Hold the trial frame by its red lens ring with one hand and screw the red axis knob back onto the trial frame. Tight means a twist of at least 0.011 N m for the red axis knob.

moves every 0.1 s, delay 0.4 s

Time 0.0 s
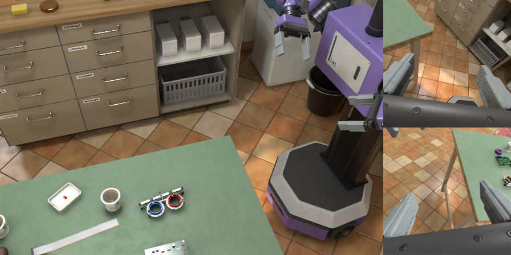C549 R584711507503548412409464477094e581697639 L615721456426550545547489588094e717750425

hold
B500500497
B500500489
B500500477
B500500464
R499500502 L499500501 B500500452
B500500442
L499500501 B500500434
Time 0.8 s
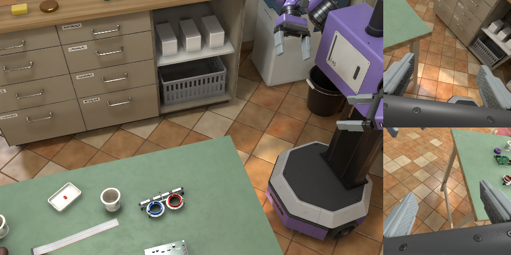C549 R584711509502548412409464479094e582697640 L613721457427550547548489587094e715750425

B500500427
B500500422
B500500418
L500500501 B500500415
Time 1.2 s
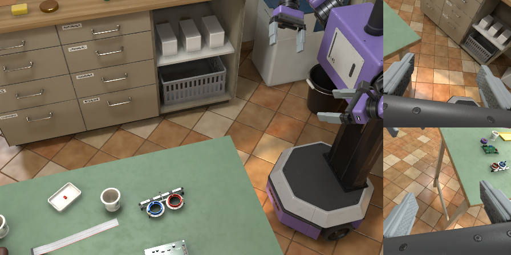C549 R579711521490548413407464492094e594697650 L601721466434550556560489579094e700750420

B500500414
B500500416
B500500420
B500500426
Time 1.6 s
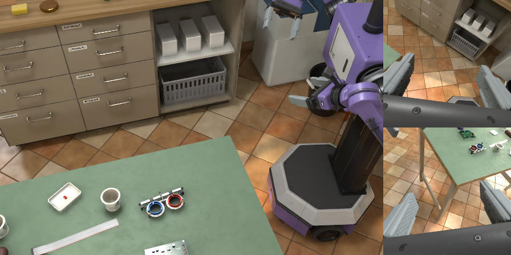C549 R576711542471548417407464512094e617697664 L585721483448550569576489565094e673750417

B500500432
B500500441
B500500450
B500500461
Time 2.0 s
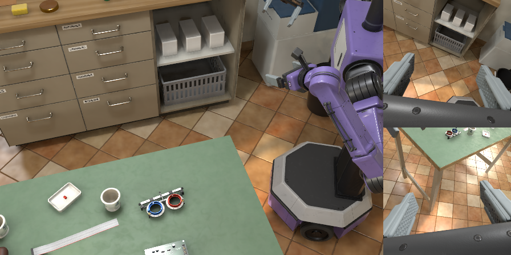C549 R577711561455547425412464531094e646697673 L574721502463550578587489548094e642750419

L500499499 B500500472
R500500499 B500500485
R500500498 L500500498 B501500496
B506500504
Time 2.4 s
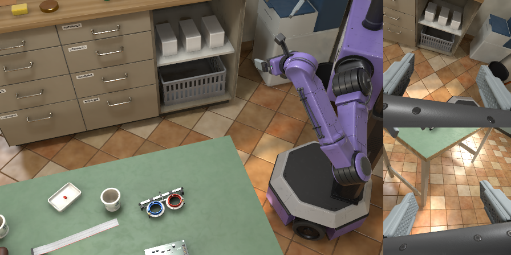C549 R581711578441547434419464547094e668697675 L567721520479550584595489531094e621750426

B513500509
B521500513
B528500517
B535501521
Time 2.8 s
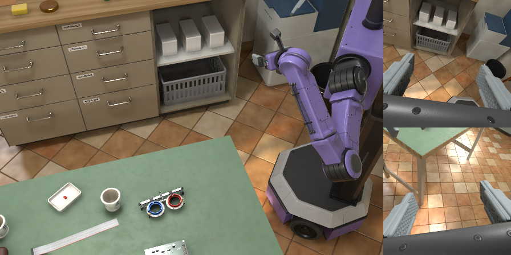C549 R582711581439547437421464550094e675697675 L566721524482550585596489527094e614750429

L499500500 B541501525
B547501528
R498500500 B553501530
L499500500 B558502535
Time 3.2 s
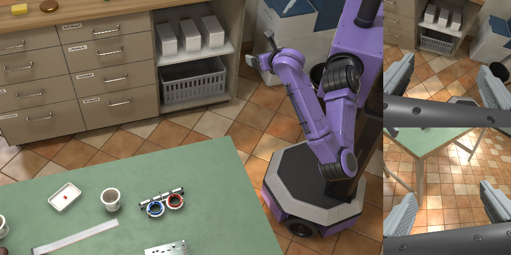C549 R573711582441547435419464547094e664697678 L559721524479550584595489531094e611750430

B563502538
B567503539
B571503540
B574503543
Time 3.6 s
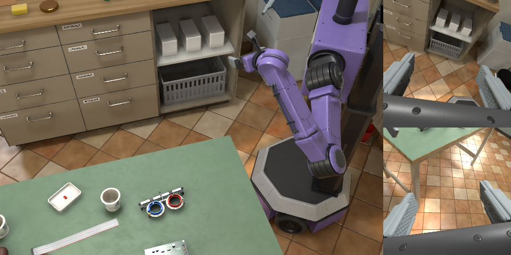C549 R556711581446547431416464541094e637697684 L546721522473550582592489537094e603750433

B576503543
B578503545
R500500499 B579503546
B579504546
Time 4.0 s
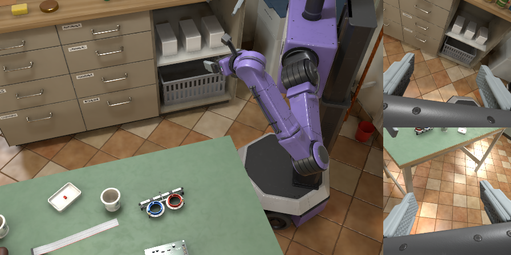C549 R524711577455547424412464530094e597697688 L522721517463550578587489548094e592751436

B578504546
B577504544
B576503542
B573503542
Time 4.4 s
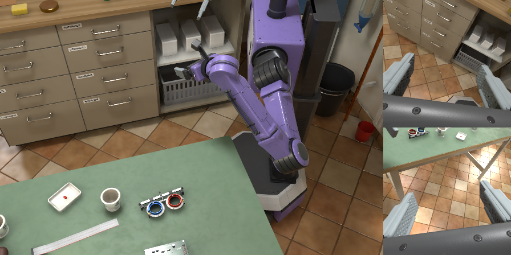C549 R491711569465547419408464519094e551697689 L497721509453550573580489559094e577751437

B570503540
B566503539
B562502535
B557502532
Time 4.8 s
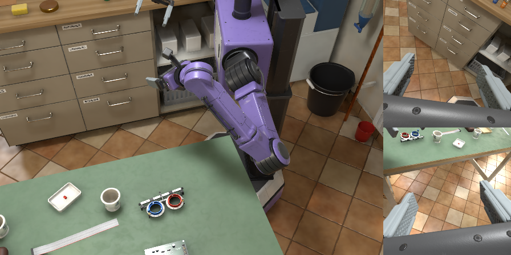C549 R461711557475548416407464507094e504697683 L474721498445550566572489569094e563751437

B552502530
B546502527
B540501522
B533501517
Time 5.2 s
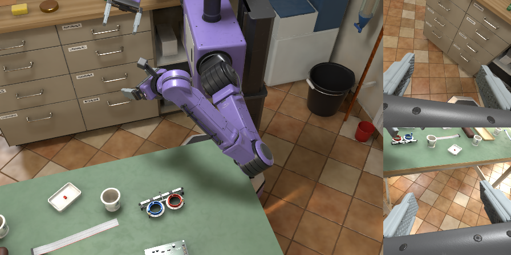C549 R439711545484548414407464498094e465697674 L458721488438550561565489575094e550751436

L501499501 B526501515
B519501511
B512501506
B505501504
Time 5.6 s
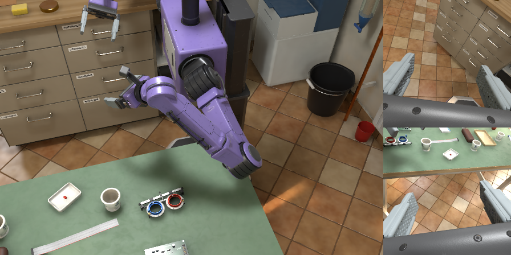C549 R420711533491548413407464490094e438697664 L444721478434550555559489580094e541751434

B501501507
B499501514
R501500501 B499501523
B500501532
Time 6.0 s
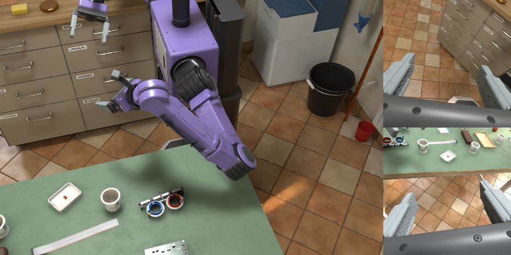C549 R414711529493548412407464488094e426697660 L439721474432550554556489582094e537750432

R500500499 B500501539
B500501546
L501500500 B500501553
B500501560
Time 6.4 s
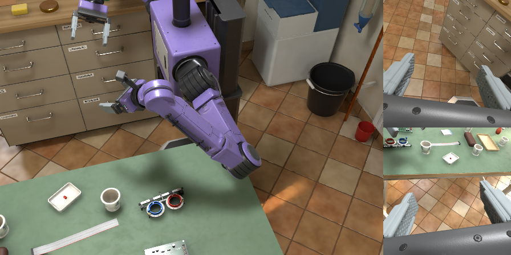C549 R416711526497547412408464484094e424697657 L443721472430550551553489584094e540750433

B500501565
B499501571
L501500500 B499501577
B499501581
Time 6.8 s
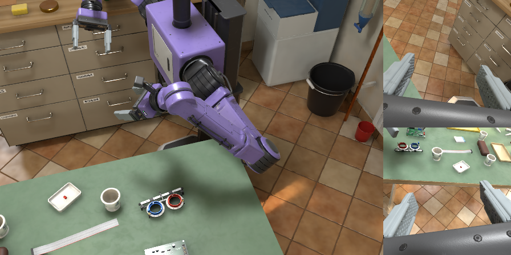C549 R421711514508547412411464472094e412697647 L454721465424550541541489590094e555750438

R501500500 B500501584
B500501587
B499501589
B499501590
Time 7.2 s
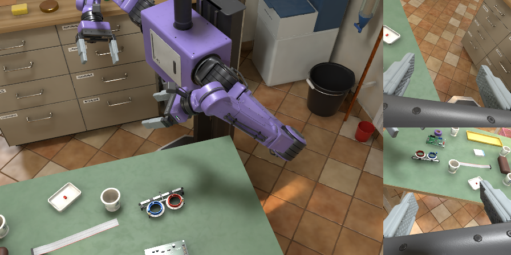C549 R431711498526548416418464455094e396697627 L474721456417550525523489597094e577751451

B499501590
B499501591
B499501589
R500500500 L500500500 B499501587
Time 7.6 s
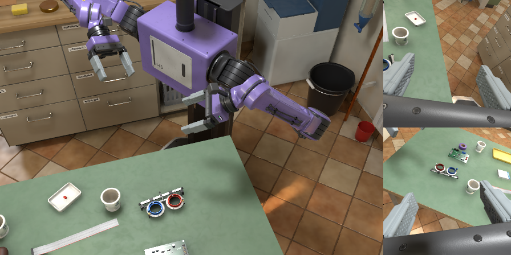C549 R448711482545548425432464436094e383697599 L500721452414550504499489599094e601751471

B499501584
B499501580
B499501576
B499501570
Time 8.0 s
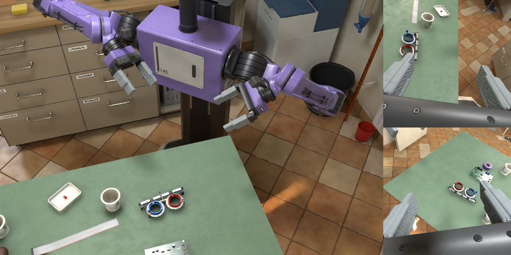C549 R469711470563548438450464421094e376697567 L526721454415550483474489596094e619751498

B499501565
B499502559
L499500500 B498502552
R499500500 B498502544
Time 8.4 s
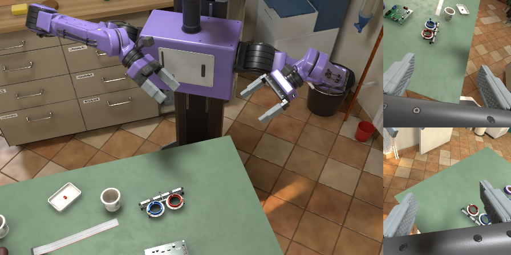C549 R489711465575548454468464412094e377697538 L548721461421550464453489588094e630751526

B499502536
B499502529
L499500499 B499502519
R499500500 B499502511
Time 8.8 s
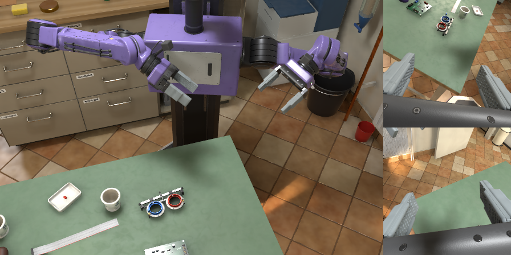C549 R504711463581548466482464408094e382697517 L563721470428550452440489579094e633751547

hold
hold
R499500500
hold
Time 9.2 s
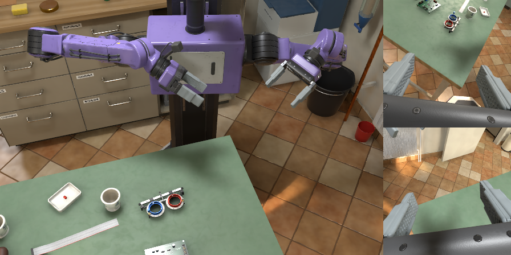C549 R510711463583548472489464407094e386697507 L569721474431550447435489575094e634751558

hold
R491503497501501500460 L498498490500498500460 B500500500
R481506493502503499460 L495496479499496500460
R468510487503505499460 L489494464499493500460
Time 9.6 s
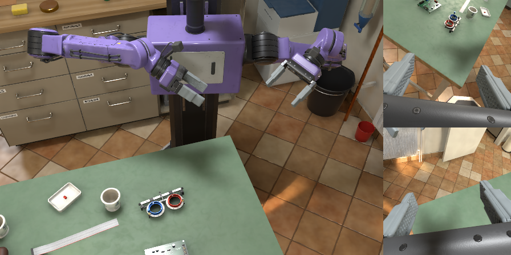C549 R511711464584548472490464407094e386697506 L569721475432550447434489574094e634751559

R460513484503506499488 L484493455498492499460
R455515482504506499500 L478493449498491499466
R454516482504506499500 L473494446498490499500
R454517482504506499500 L467497445498490500500
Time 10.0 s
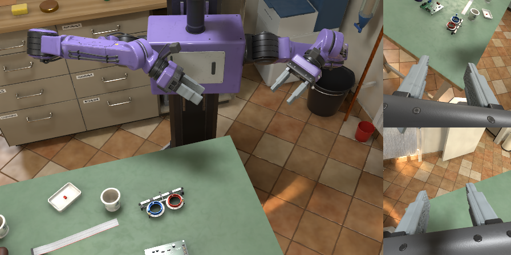C549 R508712463583548472488465407046e385698507 L569721471433550445432489573043e634749558

R454517482504507499500 L461499445497489500500
R453517482504507499500 L454502447497490500500
R453517482504507499500 L449506451497490500500
R453517482504507499500 L444510455497490500500
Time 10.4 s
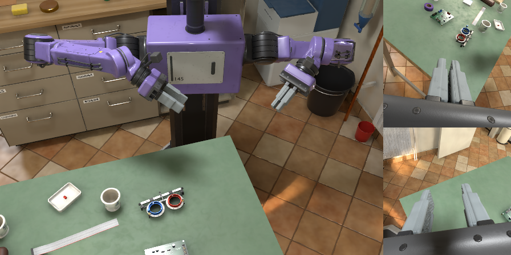C549 R494717457582547468482469407044e378708513 L562719456439550439426491566007e638737548

R454517482505507499500 L440514459498490500500
R454517482505507499500 L437517465498490500500e466453438
R454518482505507499500 L436520471498490500500
R454518481504507499500 L436523477497490500500
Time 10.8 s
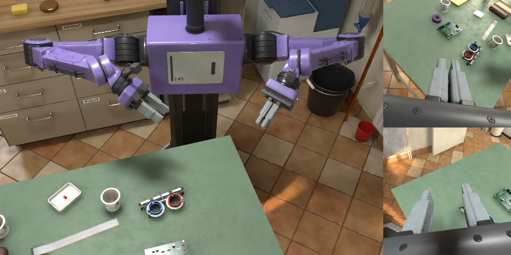C549 R481721452581547464475473407044e373718521 L551719441446550432419493559007e637720533

R454519482504506499500 L438525483497490500500
R454519482504506499500 L441527489497490500500
R454519483504507499500 L444528494497490500500
R455519482504507499500 L449528498497490500500
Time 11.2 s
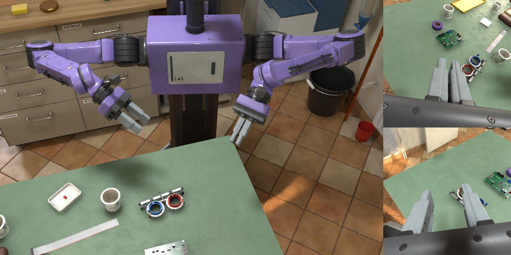C549 R465727446578548460467478408044e371726528 L530725428455549425413494549007e628704514

R455519482504507499500 L453527501498490500500
R455519482504507499500 L458527504498490500500
R455520482504507499500 L462526506498490500500
R455521483504507499500 L467525508498490500500
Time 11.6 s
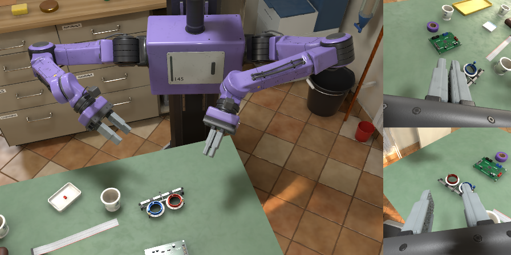C549 R451733441576549457460482410044e370732533 L512733424464547420408496539007e612696497

R455521483504507498500 L471524510498490500500
R455521483504507499500 L475522510498490500500
R456522483504507499500 L478521511498490499500
R456523483504507499500 L481520510498490499500
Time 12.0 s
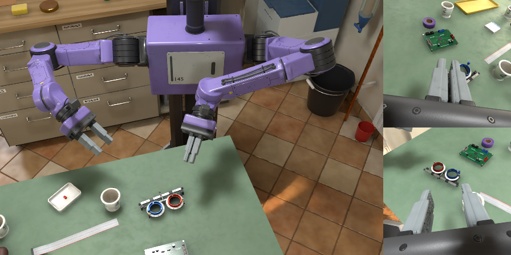C549 R437739435573550454454487412044e370735536 L499742425473546415404497529007e594692487

R457524483504507499500 L484519511498490499500
R457526483504507499500 L486517510498489499500
R458527484504507499500 L488516511498490499500
R460530485504507499500 L490515510499490499500
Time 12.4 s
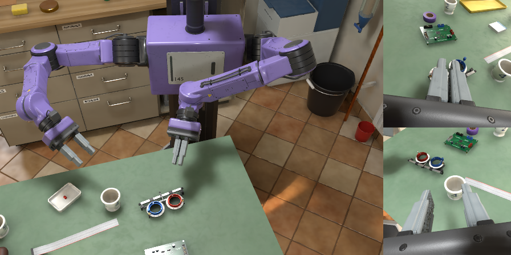C549 R423746430571550451447491415044e370736537 L491749428483544412402498518007e579691482

R463532486504507499500 L492514510499490499500
R472531489503506499500 L494512508499491500500
R481526492503505499500 L496508507499493500500
R491517496 L498505504499496500500
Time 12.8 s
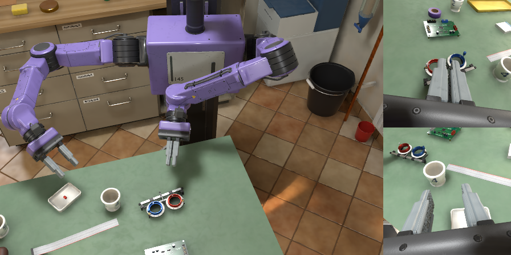C549 R409754425568552448441496419044e370736536 L486754431493542410400500507007e565691481

R496509499
hold
hold
hold
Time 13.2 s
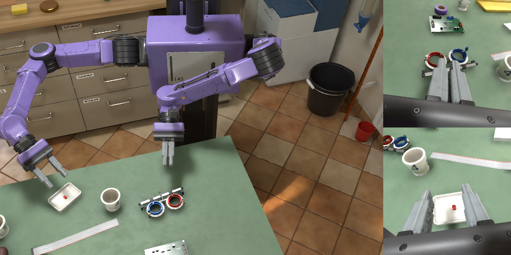C549 R401762421566552446437499422044e370735535 L484757433501541409400500499007e556692481

R503507497500500500477
R506514495500499501500
R508524493
R508530492499498501500 L500500500
R506529494
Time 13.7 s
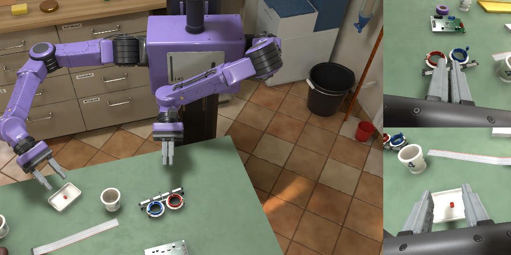C549 R400765421565553446436500423044e370735534 L484758434503541409400500497007e554692481

R504524496
R502515499
R501508500
hold
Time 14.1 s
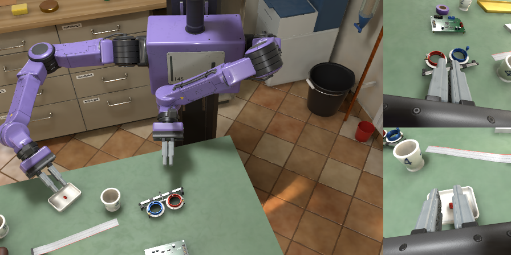C549 R402769420565553446436500423021e370733532 L484758434503541409400500497007e554692481

hold
hold
R500502500
R501505500
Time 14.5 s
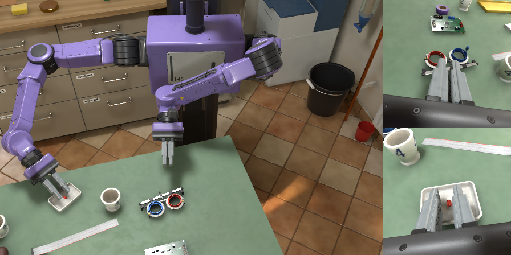C549 R403777418566553446437499422021e371732530 L484758434503541409400500497007e554692481

R501506500501500500500
R501506500
R500504500
hold
hold
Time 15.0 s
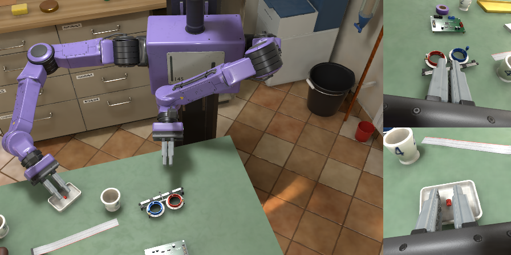C549 R403777418566553446437499422021e371732530 L484758434503541409400500497007e554692481

hold
R500500500500500500479
hold
hold
